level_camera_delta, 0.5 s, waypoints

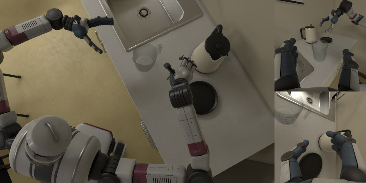R 189 917 309, 14 68 72, 65 -61 44, 62, tips 0 -42 145, 23 25 147, 0 38 147, -23 41 147. L -150 909 452, 95 8 -31, -31 8 -95, 126, tips 0 76 145, 23 -74 147, 0 -74 147, -23 -74 147. Camera 1135, 0 98 21, 100 0 0

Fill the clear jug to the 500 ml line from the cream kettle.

R501500501500500500483t500509500i500491500m500491500r500491500 L500500500
